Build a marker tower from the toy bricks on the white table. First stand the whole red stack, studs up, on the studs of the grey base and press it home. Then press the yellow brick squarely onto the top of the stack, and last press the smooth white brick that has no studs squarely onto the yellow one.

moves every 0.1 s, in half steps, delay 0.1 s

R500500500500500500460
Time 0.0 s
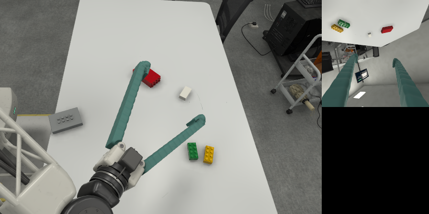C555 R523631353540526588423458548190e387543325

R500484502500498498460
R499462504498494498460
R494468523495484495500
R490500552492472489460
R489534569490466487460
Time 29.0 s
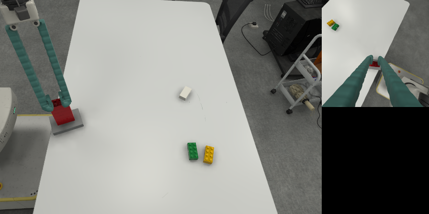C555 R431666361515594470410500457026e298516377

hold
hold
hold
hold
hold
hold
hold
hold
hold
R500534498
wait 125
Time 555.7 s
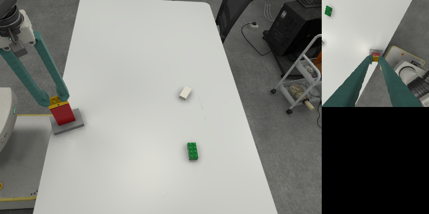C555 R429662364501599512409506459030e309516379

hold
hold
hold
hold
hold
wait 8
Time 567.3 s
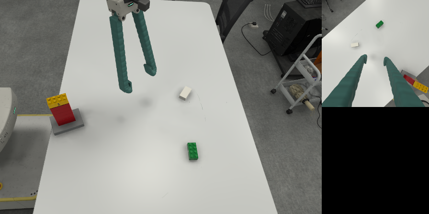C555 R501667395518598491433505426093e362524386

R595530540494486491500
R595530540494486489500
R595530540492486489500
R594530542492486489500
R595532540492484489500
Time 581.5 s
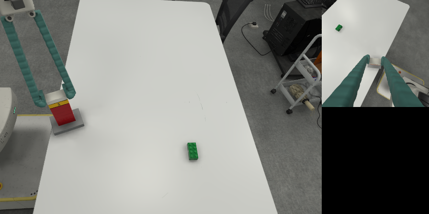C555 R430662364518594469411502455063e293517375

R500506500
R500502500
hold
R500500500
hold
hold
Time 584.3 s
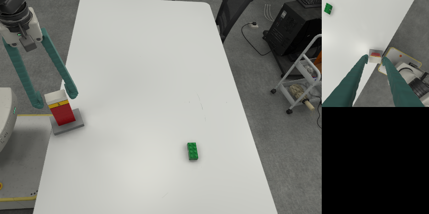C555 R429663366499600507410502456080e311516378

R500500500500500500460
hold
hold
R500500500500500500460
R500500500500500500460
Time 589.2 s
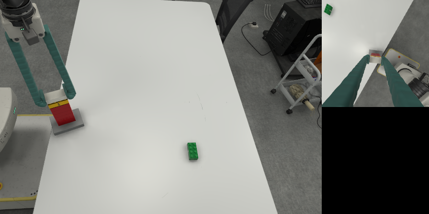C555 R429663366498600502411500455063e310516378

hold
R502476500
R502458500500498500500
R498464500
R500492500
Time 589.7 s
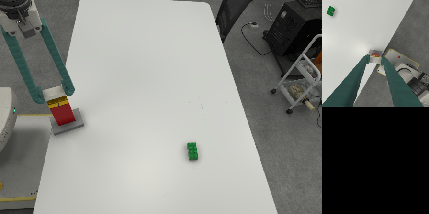C555 R429657366499600502411500455063e308516379

R500524500
R500542500
R500532500
R500512500
hold
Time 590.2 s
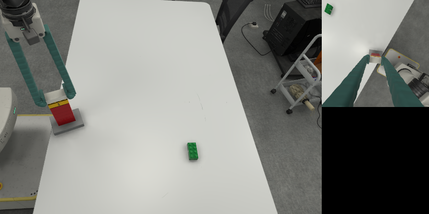C555 R429663366498600502411499455063e310516378

hold
hold
hold
R500476500
R500456498
R498464498
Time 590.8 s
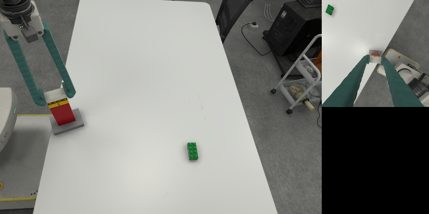C555 R429658366499600502411500455063e308516379

R500492500
R500524502
R500542500
R502532500
R500512500
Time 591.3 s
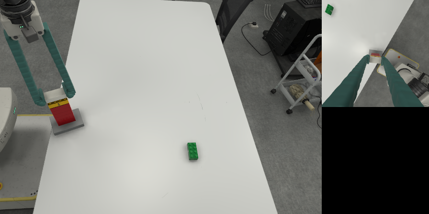C555 R430662366498600503411499455063e311516378

hold
hold
hold
hold
R500476500500502500500
R500456500
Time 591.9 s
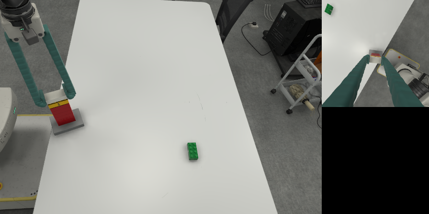C555 R429662366498600502411500455063e310516378

R498464500
R500490500
R500512500
R500524500
R500540500
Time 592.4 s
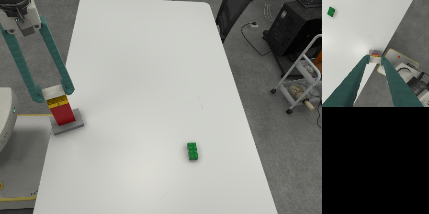C555 R429658366498600502410500455063e309516378

R502546500
R500532500
R500512500
hold
hold
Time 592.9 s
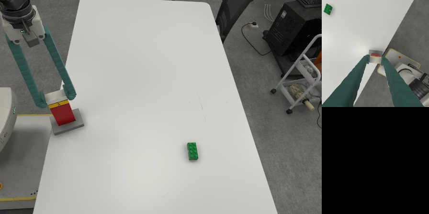C555 R429664366498600503411500455063e311516378

R500506500
R500502500
R500500500
hold
hold
R500500500500500500517
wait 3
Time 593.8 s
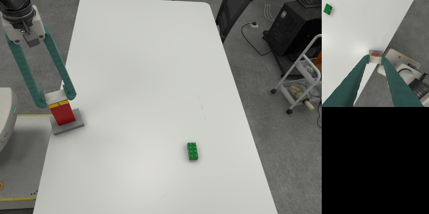C555 R429664366498600503410500455069e311516378

R500498500
hold
hold
hold
R500478500
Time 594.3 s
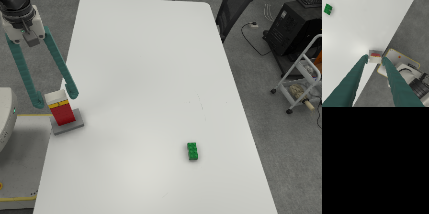C555 R429664366498600503410500455080e311516378

R500458500
R500454498
R500466498
R500480500
hold
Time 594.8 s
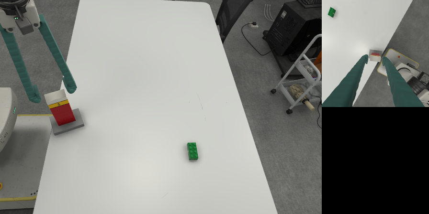C555 R429655366499600503410500455080e308516379

hold
R500500500
hold
R500500500500500498460
R500500500499500496460
R498500500501500494460
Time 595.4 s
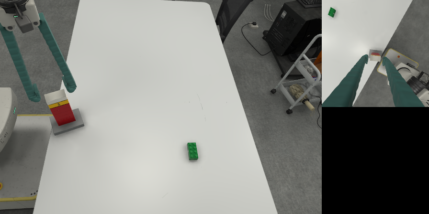C555 R429655366499600502410500455080e306516379

R498500498501500492500
R496500499501500492460
R498498500499500494466
R500504502
R500510502
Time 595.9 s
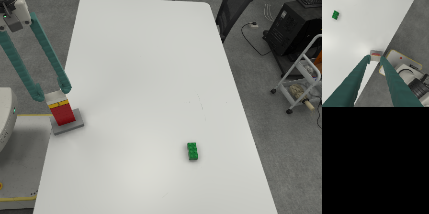C555 R429655366505600502411505455045e301516380

R500514500
R500512500502500500500
R500508500
hold
hold
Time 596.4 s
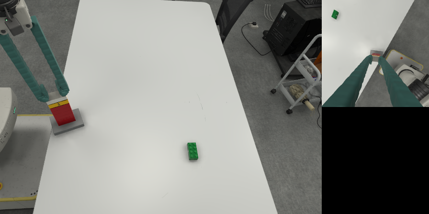C555 R429657366505600503411506455033e302516380

hold
R502504500496500501500
R502506502494500503500
R502508502
hold
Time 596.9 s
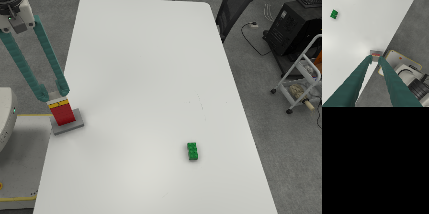C555 R429657366503600501411503455034e303516379

hold
R502512500
R500516500
R500520500500500498500
R500524498499500496500
R502528498
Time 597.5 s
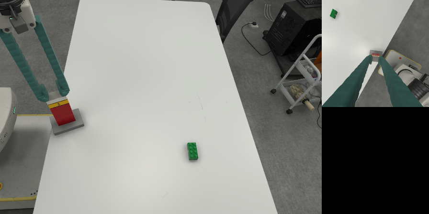C555 R429657366503600501411503455034e303516379

R502532498499500496500
hold
hold
R502532500
hold
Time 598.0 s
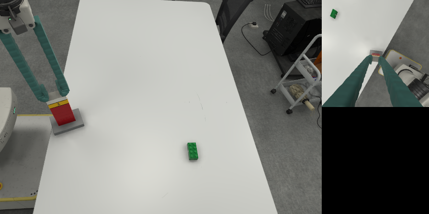C555 R429657366503600502411503455034e303516379

hold
hold
hold
hold
hold
hold
hold
hold
hold
hold
hold
hold
hold
R502532498
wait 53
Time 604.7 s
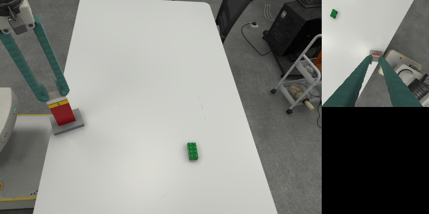C555 R429657366503600502411504455034e303516379

hold
hold
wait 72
R502534498498500498500
R502534498498500500500
R502534498500500502500
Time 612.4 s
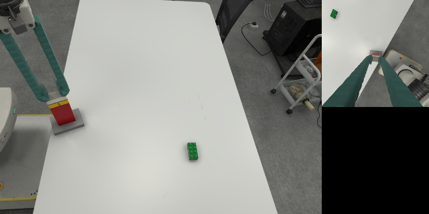C555 R429658366503600502411503455034e304516379

R502534498501500504500
R500534498499500504500
hold
R498536498498500502500
hold
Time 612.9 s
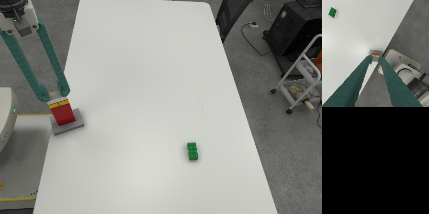C555 R429658366501600503411502455034e306516379

hold
hold
R498536498496500503500
hold
hold
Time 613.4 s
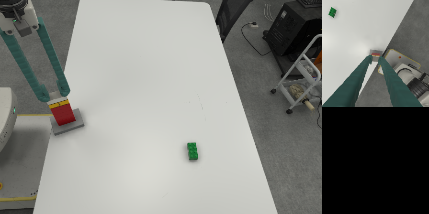C555 R429658366501600502411502455034e306516379

hold
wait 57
R498536498499500504500
hold
hold
R496536499498500502500
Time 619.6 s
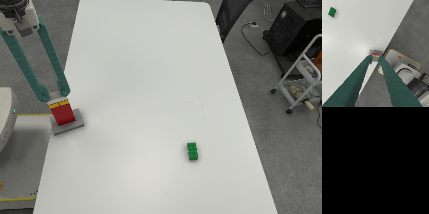C555 R429658366500600503411501455034e307516379

hold
R498536498
hold
hold
hold
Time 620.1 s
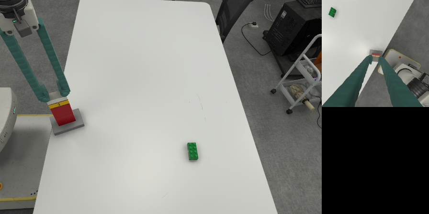C555 R429658366500600503411502455034e307516379

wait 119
R500536500
hold
hold
R498536498
hold
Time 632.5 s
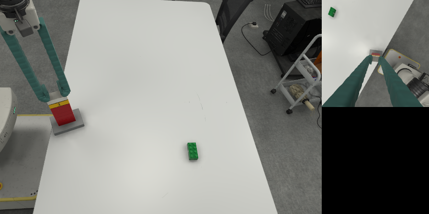C555 R429658366500600502411501455034e307516379

hold
hold
hold
hold
hold
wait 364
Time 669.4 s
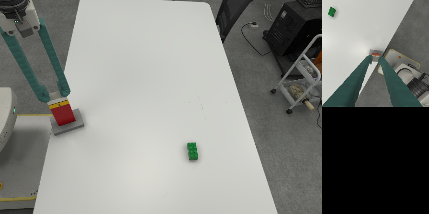C555 R429658366500600503411501455034e307516379

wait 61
R498526500
R498518500
R500510500500500500500
R500502498
R500490498
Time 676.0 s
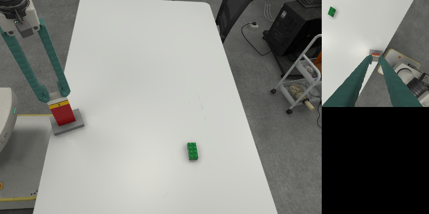C555 R429658366500600503411501455033e307516379

R500478500
R500466500
R498464500
R498476500
R500492500
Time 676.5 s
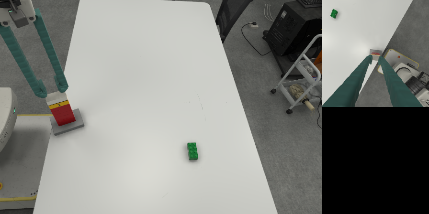C555 R429651366500600503411501455033e305516379

hold
hold
R504478499500496498540
R515458496498492498540
R549466488497484494540
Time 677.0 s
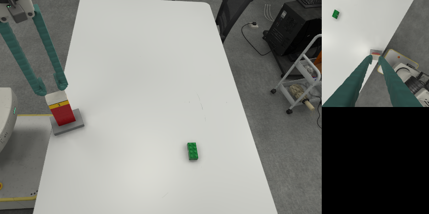C555 R430646366501600502412502453033e304516379

R586494482495476493540
R604516478494472491540
R608532479494472491540
R606536479494472489540
R608538479494472489532
